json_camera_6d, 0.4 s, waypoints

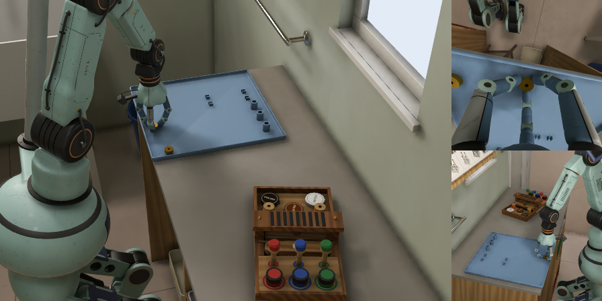R -215 -78 2005, 0 79 62, 4 -61 79, 22, tips 0 -19 146, 17 10 146, -16 10 147. Base. Camera 1189, 0 -79 -61
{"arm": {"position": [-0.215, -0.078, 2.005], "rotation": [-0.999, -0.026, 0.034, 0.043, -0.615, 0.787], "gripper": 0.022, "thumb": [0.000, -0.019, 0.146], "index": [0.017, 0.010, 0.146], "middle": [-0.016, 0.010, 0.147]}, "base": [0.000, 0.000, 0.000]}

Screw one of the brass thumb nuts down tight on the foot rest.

{"arm": {"position": [-0.212, -0.096, 1.985], "rotation": [-0.999, -0.021, 0.027, 0.034, -0.614, 0.788], "gripper": 0.006, "thumb": [0.000, -0.013, 0.144], "index": [0.009, 0.006, 0.143], "middle": [-0.008, 0.004, 0.142]}, "base": [0.000, 0.000, 0.000]}
